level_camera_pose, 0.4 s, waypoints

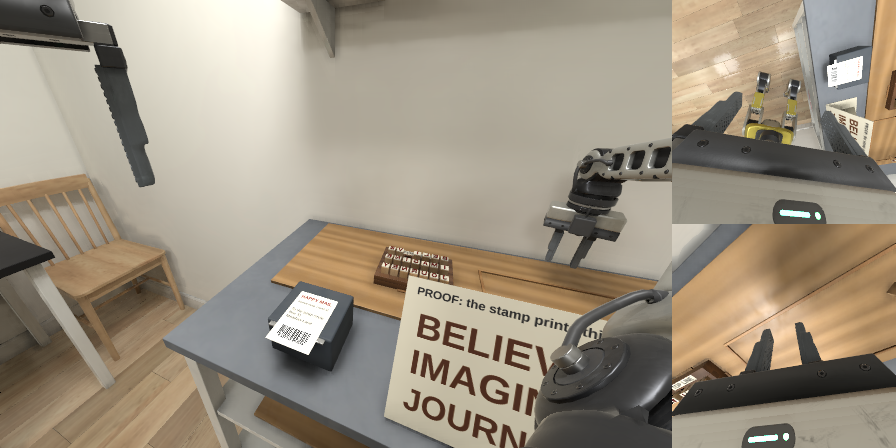R 511 305 457, 0 100 0, 76 0 -65, 32. L -191 40 141, 0 100 0, 78 0 62, 110. Base. Camera 396, 0 43 90, 100 0 0
R628576364500600500576500435032 L452510285500600500578500562110 B500500500

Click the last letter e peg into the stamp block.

R650578351500600500599500485032
